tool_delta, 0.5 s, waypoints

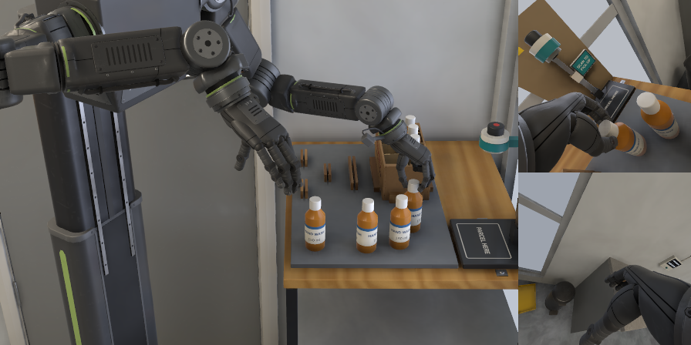R -6 575 1011, 0 100 0, 82 0 -57, 81, tips 13 -10 103, 18 89 104, 3 90 105, -11 90 102, -24 88 86. L 316 916 1541, 2 100 -1, -92 2 38, 20, tips 13 -22 104, 20 -55 105, 5 -54 105, -8 -34 56, -18 -33 50. Base. Camera 1044, -2 49 87, 100 3 0

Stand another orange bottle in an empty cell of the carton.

R500500500500500500500 L492500445500500500484t501487497i499507498m500505498r500500496l501499497 B500500499
